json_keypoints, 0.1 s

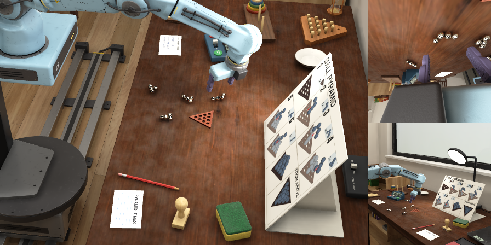R 732 -55 58, -17 25 -95, -81 -59 -1, 66. Base. Camera 756 -1599 1179, -8 76 -64, 99 12 2
{"arm": {"points": [753.0, -84.8, 172.2, 766.9, -29.8, 58.0, 697.5, -80.6, 57.5]}, "base": [0.0, 0.0, 0.000]}

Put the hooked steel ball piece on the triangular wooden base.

{"arm": {"points": [757.4, -80.2, 167.0, 772.3, -25.4, 52.9, 701.8, -74.7, 52.5]}, "base": [0.1, -0.3, 0.000]}
